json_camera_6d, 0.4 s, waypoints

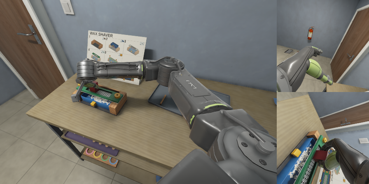R -240 -30 634, 21 30 93, -92 -27 29, 30, tips 14 23 124, 23 67 125, 6 68 125, -10 43 56, -22 42 51. L -464 -72 114, -16 -20 97, 98 10 18, 96, tips 15 12 123, 21 -106 124, 4 -106 125, -13 -107 122, -28 -104 102. Base. Head -35 43. Camera 520, 0 -73 -69
{"right": {"position": [-0.240, -0.030, 0.634], "rotation": [-0.341, 0.916, -0.212, -0.916, -0.273, 0.295], "gripper": 0.030, "thumb": [0.014, 0.023, 0.124], "index": [0.023, 0.067, 0.125], "middle": [0.006, 0.068, 0.125], "ring": [-0.010, 0.043, 0.056], "little": [-0.022, 0.042, 0.051]}, "left": {"position": [-0.464, -0.072, 0.114], "rotation": [0.130, -0.976, -0.177, 0.979, 0.098, 0.181], "gripper": 0.096, "thumb": [0.015, 0.012, 0.123], "index": [0.021, -0.106, 0.124], "middle": [0.004, -0.106, 0.125], "ring": [-0.013, -0.107, 0.122], "little": [-0.028, -0.104, 0.102]}, "base": [0.000, 0.000, 0.000], "head": [-0.606, 0.758]}

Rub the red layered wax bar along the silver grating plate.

{"right": {"position": [-0.259, -0.029, 0.644], "rotation": [-0.341, 0.915, -0.214, -0.916, -0.272, 0.294], "gripper": 0.015, "thumb": [0.022, 0.058, 0.111], "index": [0.022, 0.049, 0.119], "middle": [0.005, 0.052, 0.120], "ring": [-0.011, 0.043, 0.055], "little": [-0.021, 0.042, 0.051]}, "left": {"position": [-0.464, -0.072, 0.115], "rotation": [0.131, -0.976, -0.176, 0.978, 0.099, 0.181], "gripper": 0.096, "thumb": [0.015, 0.012, 0.123], "index": [0.021, -0.106, 0.124], "middle": [0.004, -0.106, 0.125], "ring": [-0.013, -0.107, 0.122], "little": [-0.028, -0.104, 0.102]}, "base": [0.000, 0.000, 0.000], "head": [-0.606, 0.758]}
